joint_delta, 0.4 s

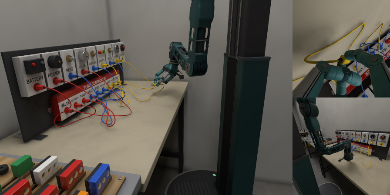R joints 75 1 114 7 -112 -93, 270 -252 69, 69 22 -69, 63 29 72, 23, tips 0 27 114, 14 8 151, -13 8 151. Torso joints 708. Base. Camera 312 963 372, 3 -95 -30, -100 -1 -5

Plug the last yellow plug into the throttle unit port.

R556613395493503597485t500500499i481489488m518490488 B500500500
